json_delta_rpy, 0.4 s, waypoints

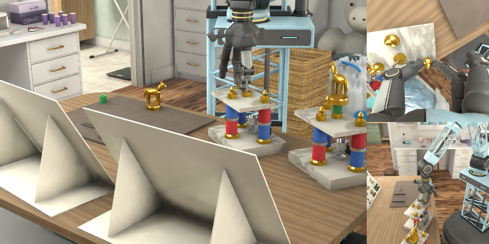R 629 -16 168, 0 0 -100, -95 -31 0, 19, tips 0 -23 176, 30 100 175, 0 20 178, -30 100 175. Camera 2351 1 659, -94 -10 -34, -10 99 -2

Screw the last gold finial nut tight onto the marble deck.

{"arm": {"position": {"x": 0.3, "y": -0.1, "z": 1.8}, "rotation": {"roll": 0.0, "pitch": 0.0, "yaw": -6.0}, "grip": 0.14, "thumb": {"thumb_x": 0.0, "thumb_y": -1.0, "thumb_z": 0.0}, "index": {"index_x": 0.0, "index_y": 4.0, "index_z": -2.0}, "middle": {"middle_x": 0.0, "middle_y": 0.5, "middle_z": -0.8}, "ring": {"ring_x": 0.0, "ring_y": 4.0, "ring_z": -2.0}}}
